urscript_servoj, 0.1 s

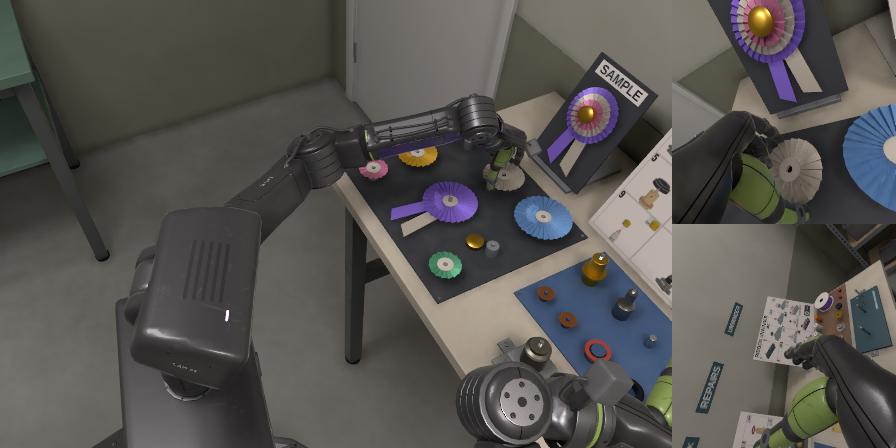R joints 135 51 -87 113 -124 94 -9, 511 -245 420, 95 31 -5, 28 -91 -31, 96, tips 15 -12 123, 21 106 124, 4 106 125, -13 107 122, -28 104 102. L joints 81 43 -60 65 48 -80 49, 661 392 43, 5 -6 -100, -85 -53 -1, 54, tips 14 0 124, 15 -94 125, 6 -44 72, -10 -41 64, -21 -39 58. Torso joints 223. Base. Camera 100 -394 965, 17 62 -77, 96 -27 -1
servoj([2.3503, 0.8946, -1.5159, 1.9664, -2.1690, 1.6350, -0.1523]) # right
rq_move(0) # right
set_thumb([0.015, -0.012, 0.123]) # right
set_index([0.021, 0.106, 0.124]) # right
set_middle([0.004, 0.106, 0.125]) # right
set_ring([-0.013, 0.107, 0.122]) # right
set_little([-0.028, 0.104, 0.102]) # right
servoj([1.4147, 0.7589, -1.0528, 1.1400, 0.8329, -1.3957, 0.8589]) # left
rq_move(111) # left
set_thumb([0.014, 0.000, 0.124]) # left
set_index([0.015, -0.094, 0.125]) # left
set_middle([0.006, -0.044, 0.072]) # left
set_ring([-0.010, -0.041, 0.064]) # left
set_little([-0.021, -0.039, 0.058]) # left
set_torso([0.223])
set_base([0.000, 0.000, 0.0000])

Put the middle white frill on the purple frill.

servoj([1.4218, 0.7590, -1.0507, 1.1416, 0.8343, -1.4044, 0.8564]) # left
rq_move(122) # left
set_thumb([0.014, -0.002, 0.124]) # left
set_index([0.015, -0.092, 0.125]) # left
set_little([-0.021, -0.039, 0.059]) # left
